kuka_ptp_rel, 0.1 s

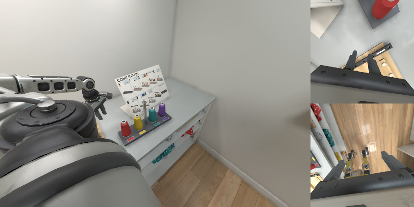R joints 125 42 -98 108 -60 97 -114, 374 -152 391, 0 0 -100, 0 -100 0, 110. L joints 79 126 -103 106 91 -64 -72, 143 593 129, 6 1 -100, -76 -64 -5, 32. Torso joints 447. Base. Head 49 38. Camera 96 66 553, 51 60 -62, 76 -65 0

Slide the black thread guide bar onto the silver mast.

L: PTP_REL {A1 0.14, A2 -0.01, A3 -1.11, A4 -1.57, A5 0.65, A6 0.55, A7 -5.82}
